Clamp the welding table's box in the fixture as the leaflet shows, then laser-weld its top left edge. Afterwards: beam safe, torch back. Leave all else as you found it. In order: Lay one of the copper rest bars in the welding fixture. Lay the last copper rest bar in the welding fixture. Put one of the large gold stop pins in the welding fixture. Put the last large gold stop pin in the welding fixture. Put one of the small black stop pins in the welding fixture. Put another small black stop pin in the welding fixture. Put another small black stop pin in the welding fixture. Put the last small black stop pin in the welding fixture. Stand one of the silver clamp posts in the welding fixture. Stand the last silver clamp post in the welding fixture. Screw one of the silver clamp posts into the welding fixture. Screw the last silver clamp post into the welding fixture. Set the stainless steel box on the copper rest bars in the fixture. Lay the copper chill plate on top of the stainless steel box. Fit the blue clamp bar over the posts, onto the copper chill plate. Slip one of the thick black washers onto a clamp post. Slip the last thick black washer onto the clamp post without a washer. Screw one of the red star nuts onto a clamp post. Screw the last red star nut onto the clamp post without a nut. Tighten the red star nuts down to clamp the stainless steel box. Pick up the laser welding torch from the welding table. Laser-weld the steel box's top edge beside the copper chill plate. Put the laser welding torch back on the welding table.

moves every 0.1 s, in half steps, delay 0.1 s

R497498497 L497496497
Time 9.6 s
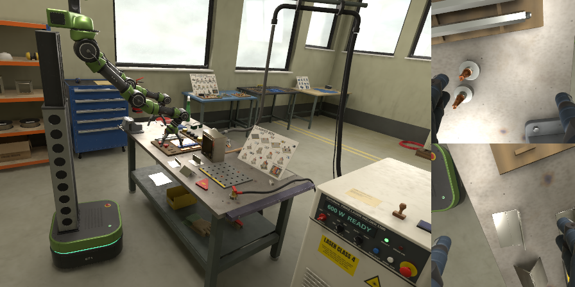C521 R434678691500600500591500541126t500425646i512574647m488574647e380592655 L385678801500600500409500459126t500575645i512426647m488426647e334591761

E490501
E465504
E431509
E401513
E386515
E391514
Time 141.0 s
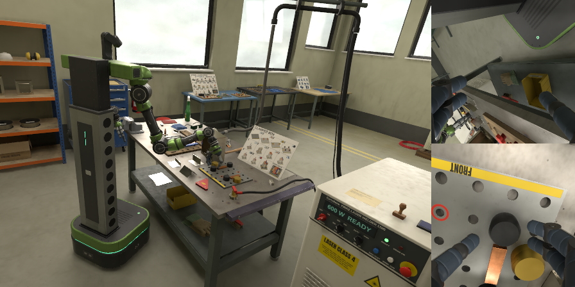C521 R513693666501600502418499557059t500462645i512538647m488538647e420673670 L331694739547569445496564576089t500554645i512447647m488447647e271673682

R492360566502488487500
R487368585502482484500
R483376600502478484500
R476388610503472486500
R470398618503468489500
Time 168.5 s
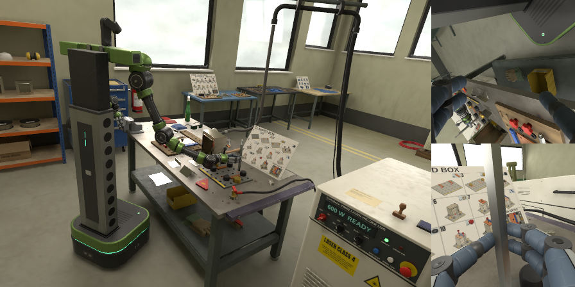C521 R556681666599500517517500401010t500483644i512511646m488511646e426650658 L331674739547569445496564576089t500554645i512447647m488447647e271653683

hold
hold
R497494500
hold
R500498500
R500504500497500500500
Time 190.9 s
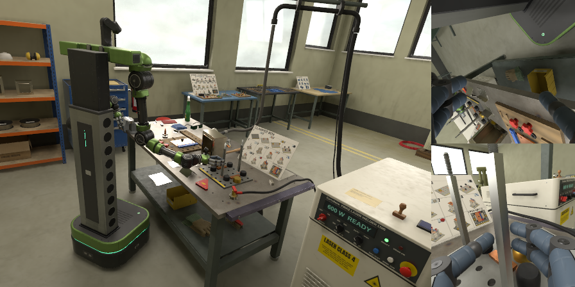C521 R526680645600499490490500400027t500477645i512521647m488521647e392659665 L331674739547569445496564577089t500554645i512447647m488447647e271653683

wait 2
Rt500499500
Rt500499500
hold
R493498501
R467498504
R439496509493498498500
R432488516477490494500
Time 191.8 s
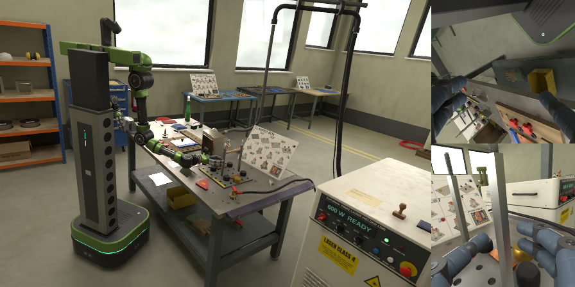C521 R523681645600499490490500400034t500474646i512525647m488525647e388659667 L331674739547569445496564577089t500554645i512447647m488447647e271653683

R443474524456480487500
R458466535438470482500
R467464543425464478500
R468466553421460476500
R466466557420458475500
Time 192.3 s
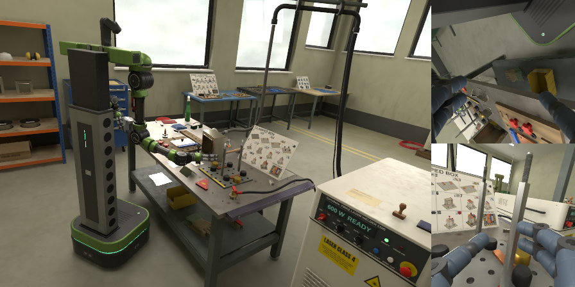C521 R513675652599488510505464407034t500474646i512525647m488525647e383659669 L331674739547569445496564577089t500554645i512447647m488447647e271653683

R464470563420456475500
R464472566420454472500
R461476569421452470500
R461478569424450470500
R458482569426450469500
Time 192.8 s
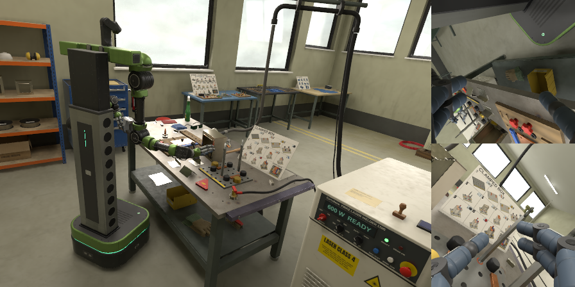C521 R505669667586487549517417447034t500474646i512525647m488525647e383659669 L331674739547569445496564576089t500554645i512447647m488447647e271653683

R456482570428448469500
R455484571428446466500
R454484570431444466500
R454484570433442465500
R452484571436442462500
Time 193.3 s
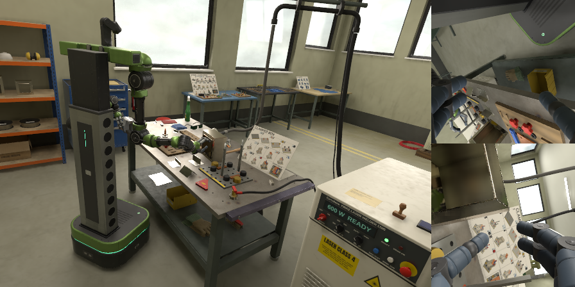C521 R495666683559504580505400501034t500474646i512525647m488525647e383659669 L331674739547569445496564576089t500554645i512447647m488447647e271653683

R454486573438440459500
R454486573440440458500
R455486571441438457500
R455484571443438455500
R458486571446438452500
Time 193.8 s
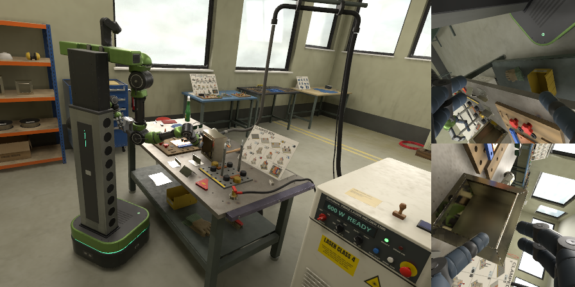C521 R485664698526531591466414539034t500474646i512525647m488525647e384659668 L331674739547569445496564576089t500554645i512447647m488447647e271653683

R461486574447438451500
R462488576450438448500
R463488577453436448500
R465490579454436447500
R467492581454438447500
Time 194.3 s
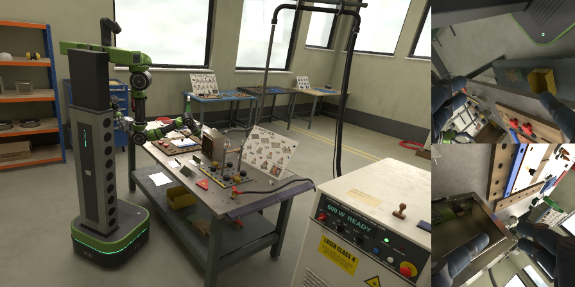C521 R476662714502560580422451539034t500474646i512525647m488525647e385659668 L331674739547569445496564576089t500554645i512447647m488447647e271653683

R470496584454438444500
R472502589457438444500
R472508591456438443500
R473514593456440443500
R473524593453442443500
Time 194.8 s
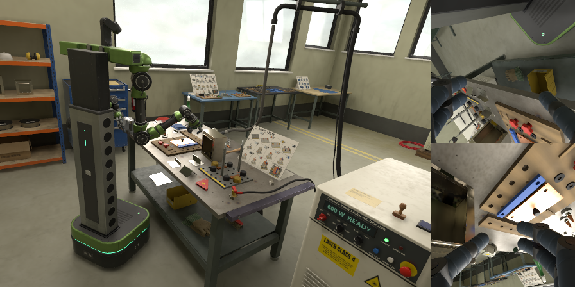C521 R470663732500583555400496506034t500474646i512525647m488525647e386659668 L331674739547569445496564576089t500554645i512447647m488447647e271653683

R473532593453442443500
R473540590450444443500
R473546587450446443500
R472550583449448441500
R469550577450452443500
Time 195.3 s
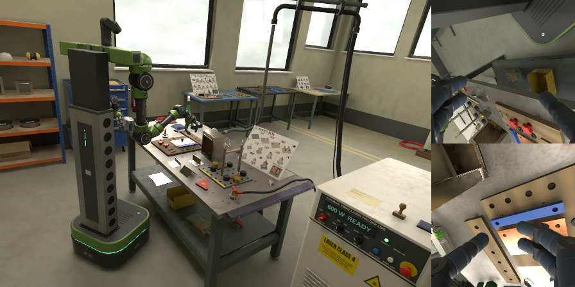C521 R465672750521594526413530461034t500474646i512525647m488525647e387659669 L331674739547569445496564576089t500554645i512447647m488447647e271653683

R471542565456458448500
R475532552463466458500
R483518531476478473500
R490508515
hold
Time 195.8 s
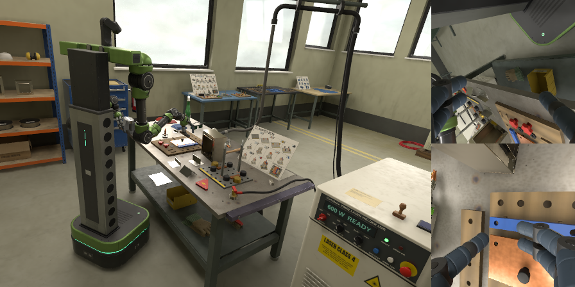C521 R461679762546588508439538431034t500474646i512525647m488525647e387659671 L330674739547569445496564576089t500554645i512447647m488447647e271653683

hold
hold
R500496497 L499498499
R500490497e499490499 L499490499e500490500
R500480497e499480499 L499480499e500480500
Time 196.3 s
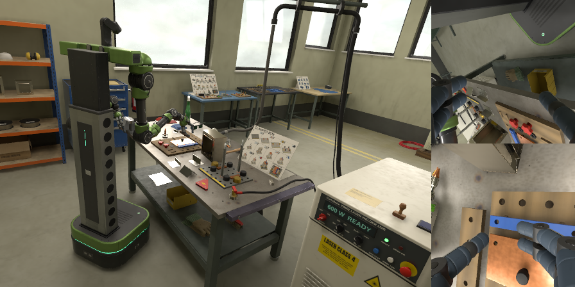C521 R461679762547588508439539430034t500474646i512525647m488525647e387659670 L330674739547569445496564576089t500554645i512447647m488447647e271653683

R499468499e499466499 L500468497e499466499
R499456499e500456500 L500456497e500456500
R499444499e501450501 L500446497e500450500
R499434499e503446503 L499436499e501448504
R499434499e501446501 L499436499e501448504
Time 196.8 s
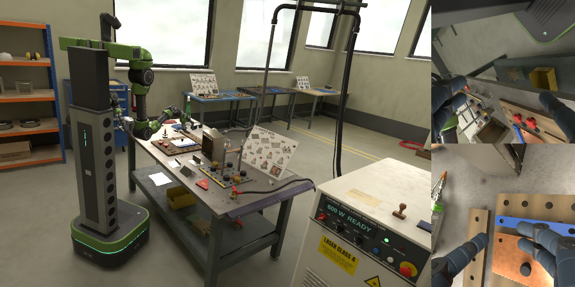C521 R461669762547588508439539430034t500474646i512525647m488525647e387650671 L331665739547569445496564576089t500554645i512447647m488447647e271644683

R499440499e501446501 L499440499e503448503
R499444499e500446500 L499444499e501448501
R499446499e500446500 L499446499e500448500
R499448499e500446500 L499448499e500446500
R499446499e500446500 L499446499e500446500
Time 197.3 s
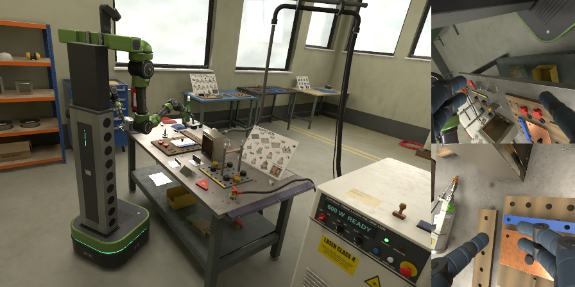C521 R461657762547588508439539430034t500474646i512525647m488525647e387639671 L331653739547569445496564576089t500554645i512447647m488447647e271633683

R500444497e500446500 L499444499e500446500
R500446497e500446500 L499446499e500446500
R500444497e500446500 L499446499e500446500
R499448499e500446500 L500448497e500446500
R499444499e500446500 L500446497e500446500
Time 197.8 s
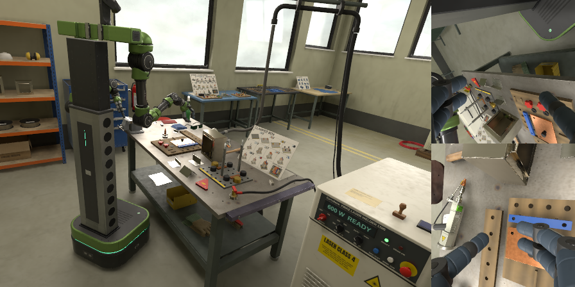C521 R461646762547588508439539430034t500474646i512525647m488525647e387628671 L330641739547569445496564576089t500554645i512447647m488447647e271622683

R499444499e500446500 L500444497e500446500
R499444499e500446500 L499444499e500446500
R499444499e500446500 L499444499e500446500
R499446499e500446500 L499448499e500446500
R499446499e500446500 L499446499e500446500
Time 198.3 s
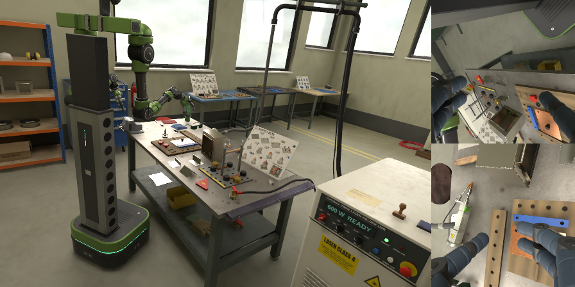C521 R461635762547588508439539430034t500474646i512525647m488525647e387616671 L331630739547569445496564576089t500554645i512447647m488447647e271611683

R499446499e499446499 L499448499e500446500
R500446497e499446499 L499446499e500446500
R500446497e499446499 L499446499e500446500
R500448497e499446499 L500448497e499446499
R499454499e499446499 L500454497e499444496
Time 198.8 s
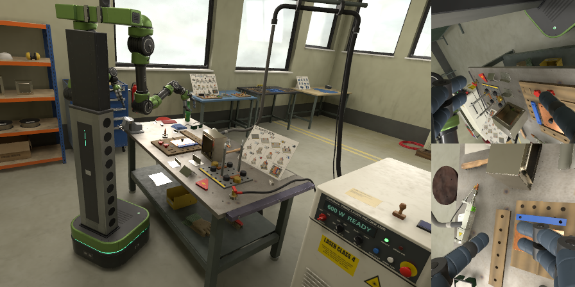C521 R461624762547588508439539430034t500474646i512525647m488525647e387605671 L331619740547569445496564576089t500554645i512447647m488447647e271599683

R499464499e499452496 L500464497e497450494
R499474499e499468496 L497476497e499466496
hold
hold
hold
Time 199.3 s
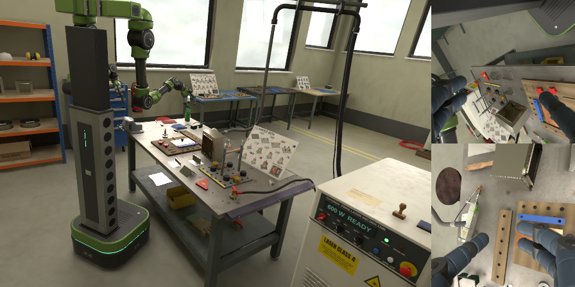C521 R461619762547588508439539430034t500474646i512525647m488525647e387599670 L330614739547569445496564576089t500554645i512447647m488447647e271592682

hold
B498496498
B494486495
B489473490
B484461486
B480452482
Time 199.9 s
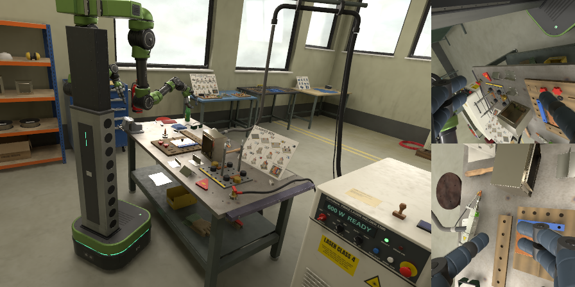C521 R469618752548588506438539432034t500474646i512525647m488525647e394599661 L338614733546568443498565576089t500554645i512447647m488447647e278592676

B476444479
R503500494 B474440477
B474439476
R494498500500498500500 B475441477
B477446479
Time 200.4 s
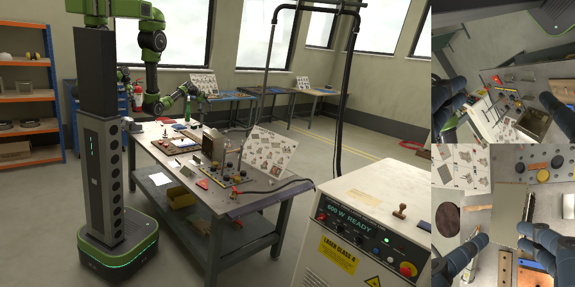C521 R498619715547588503432539437034t500474646i512525647m488525647e414599632 L366614706541569440504564577089t500554645i512447647m488447647e300592656

B480453482
B485463486
B490475490
B495488495
B498492497
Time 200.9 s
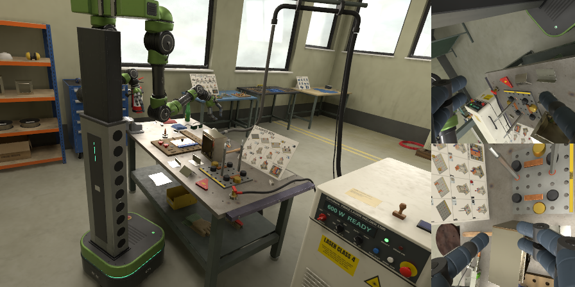C521 R513619693547588502430539440034t500474646i512525647m488525647e425599614 L380614690538569439507564577089t500554645i512447647m488447647e313593644

B498486495
B495474491
B492461487
B490450483
B489442480
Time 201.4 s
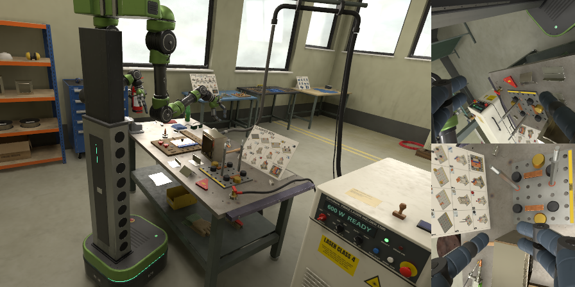C521 R524619679548588499428538442034t500474646i512525647m488525647e435599602 L392614681537568437510565576089t500554645i512447647m488447647e323592636

B487438478
B487437477
L494500506 B487439478
B488443479
B489448482
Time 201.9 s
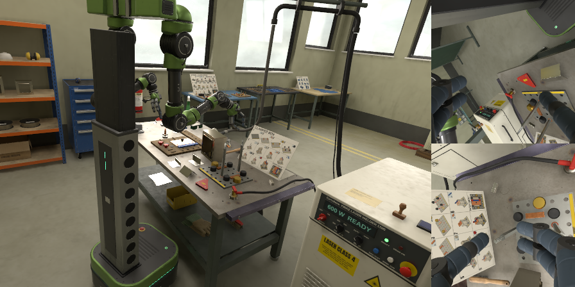C521 R552619643547588496424538448034t500474646i512525647m488525647e456599574 L420614655531569435516564575089t500554645i512447647m488447647e347593616

B492456484
B494467488
B496479492
hold
hold
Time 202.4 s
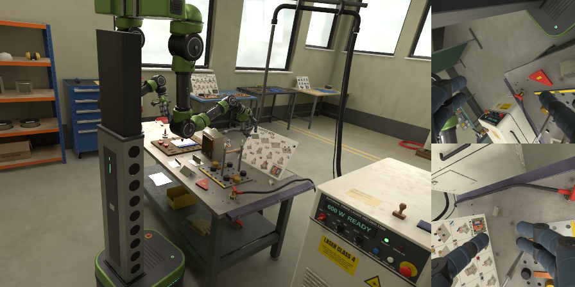C521 R564619624547588495422538451034t500474646i512525647m488525647e465599560 L433614642529569434518564575089t500554645i512447647m488447647e358593606

hold
hold
R503500495
hold
hold
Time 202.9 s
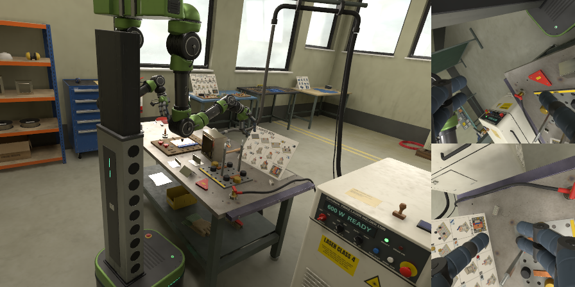C521 R562619626547588494422538451034t500474646i512525647m488525647e465599560 L431614643529569433519564574089t500554645i512447647m488447647e358593606

hold
hold
hold
R495512534499502515500t500501500i500499500m500499500 L507502499491480504500t500493501i500505500m500505500
R497526569499502531500t500505499i500496499m500495499 L520504497482458508500t500487501i500512500m500512500
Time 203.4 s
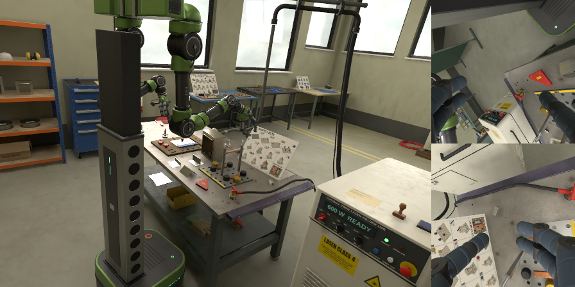C521 R562619627546589494421537451034t500474646i512525647m488525647e466599561 L432614643530568433517565574087t500552645i512448647m488448647e358593606

R498542604494504549500t500502500i500498500m500498500 L533508498474436513500t500487500i500512500m500512500
R496550619486504559500t500506499i500495499m500495499 L539510503468424517500t500489500i500512500m500512500
R494554627482502566500t500499500i500500501m500501500 L544512511467418518500t500488500i500512500m500512500
R492554628483500568500i500501500m500501500 L544512515465414517500t500488500i500512500m500512500
R491548616490500568500 L546512521467414518500t500488500i500512500m500512500
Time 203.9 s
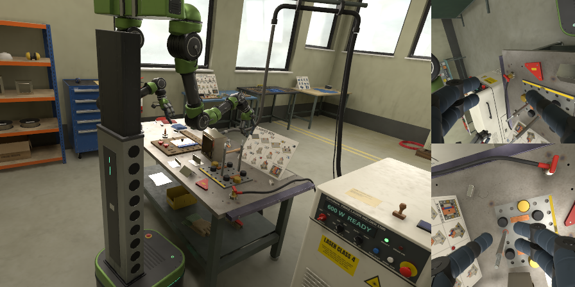C521 R561630651507599484413498451028t500477645i512522647m488522646e487591586 L441616644556559442473579555049t500533646i512467647m488467647e357592607

R489544599498500563500i500501500 L545510522465412517500t500497499i500503499m500502499
R490546568505502546500 L547508526465414517500t500486496i500511498m500511498
R494548540507502529500 L549508527465414517500t500497500i500505500m500505500
R496536516 L553506529465414517500m500503501
R497518505 L554506530464414519500t500495499i500504499m500504499
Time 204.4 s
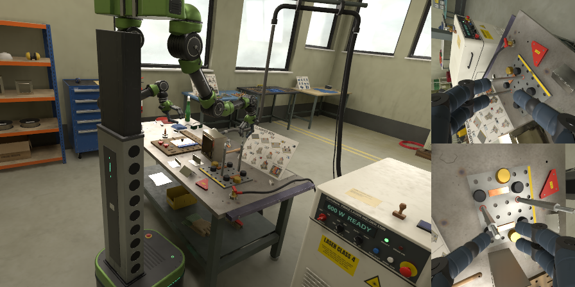C521 R559640665475596484417471452030t500476645i512523647m488523646e501580601 L452618651577557471442581507029t500523645i512477646m488477646e356593610

L556506531463414521500t500501500i500500501m500501500
L557506529463416521500t500502501i500499501
R498500499502500501500 L558506527462416523500i500498501
L560508524462416523500m500499501
L559510521463416525500
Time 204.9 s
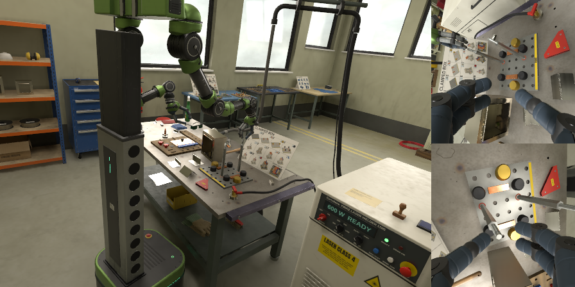C521 R559641666475596485417471452030t500476645i512523647m488523646e501580601 L464620658575566503444566450030t500524646i512477647m488477646e363596620

L557512517464416528500
L553512515468416530500
L551514514469416531500
L548514513472414530500
L545516513475414529500
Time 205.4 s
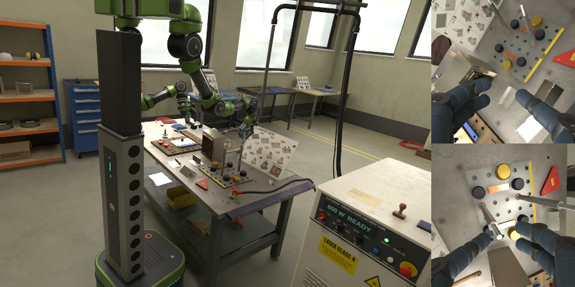C521 R559641666475596485417471452030t500476645i512523647m488523646e501580601 L476623662550583525477540411030t500524646i512477647m488477647e378599630

L542516511477412529500
L539516512477412529500
L540514510480412528500
L537512511482410524500
L538512509485410524500
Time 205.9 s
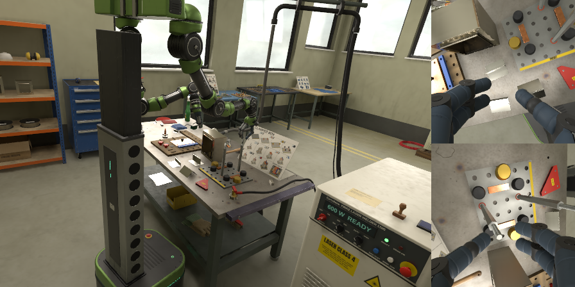C521 R559641666475596485417471452030t500476645i512523647m488523646e501580600 L484627665512594531530526408030t500524646i512477647m488477647e395597636

L538512509487408520500
L541512509489408519500
L544510508491408516500
L548510508491408513500
L550510509492410510500
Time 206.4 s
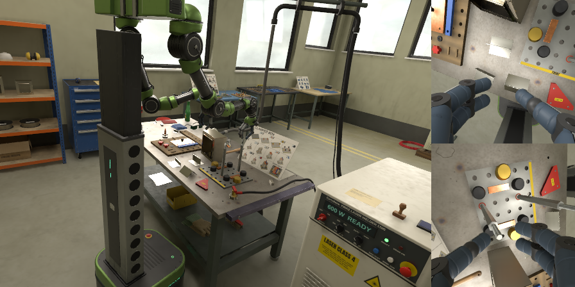C521 R559641666475596485417471452030t500476645i512523647m488523646e501580600 L493630667480596520578528444030t500524646i512477647m488477647e410593640

L548508508494420506500
L540506506496434503500
L526502503497458501500
hold
hold
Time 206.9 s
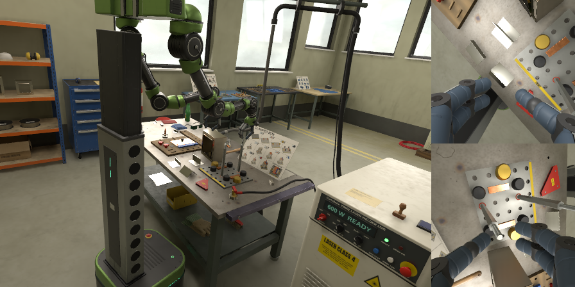C521 R559641666475596485418471452030t500476645i512523647m488523646e501580600 L500631668471596506594530481030t500524646i512477647m488477647e419590643

hold
hold
hold
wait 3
R496496507 L496518503
R495496513498498499500 L497538505
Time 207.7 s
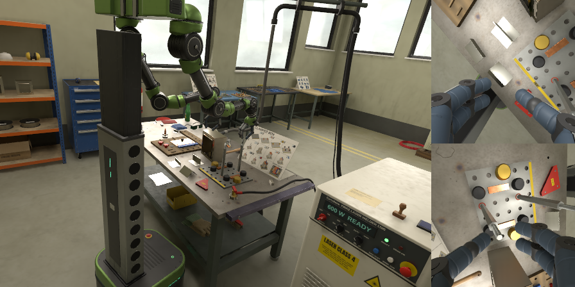C521 R559641666475596485418471452030t500476645i512523647m488523646e501580601 L500631668471596506594529481030t500524646i512477647m488477647e418590643

R495496513 L495554509500498500500
R495496509 L497554510
L496538507
L496520503
hold
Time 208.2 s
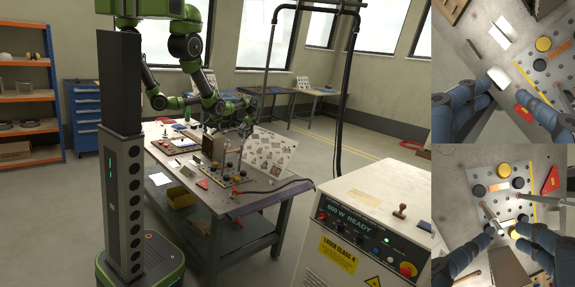C521 R559641668475596484418471451030t500476645i512523647m488523646e501579602 L500641670471596505594530482030t500524646i512477647m488477647e417590643

hold
hold
hold
R498510499502488501500t500501500i500498500m500499500
R498524499502480501500t500507498i500494498m500494498
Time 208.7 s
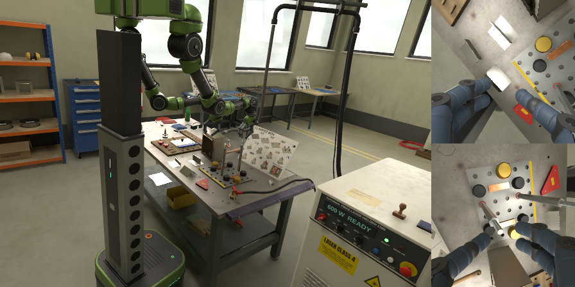C521 R559641668475596484418471450030t500476645i512523647m488522646e501579602 L500641670471596505594529482030t500524646i512477647m488477647e417590643

R497540496502480501500t500502500i500498500m500498500
R497550496t500508498i500494499m500494499
R496556498t500498501i500502501m500502501
R496560498
R496560500
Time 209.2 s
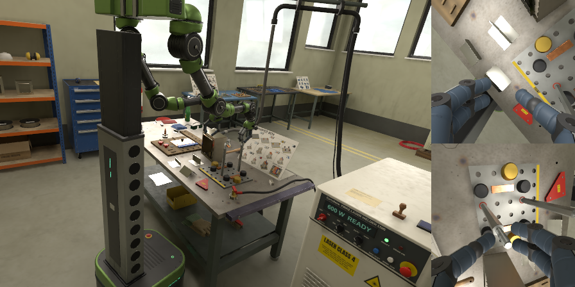C521 R559652667476595483423470443023t500480645i512520646m488520646e502578603 L500641670471596505594529482030t500524646i512477647m488477647e417590643

R496556498t500498501
R496538498
R496518498
hold
hold
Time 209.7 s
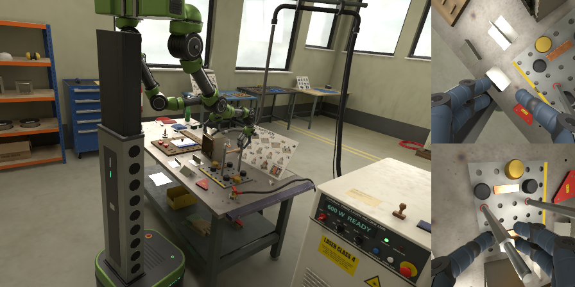C521 R559660667476595483423470443026t500477646i512521647m488521646e503576604 L500641670471596505594529482030t500524646i512477647m488477647e417590643

hold
Rt500505500i500495500m500496500
R498498499
R498498499500502500500t500505500i500495500m500495500
Rt500505500i500495500m500495500
R498498499500504500500t500505500i500495500m500495500
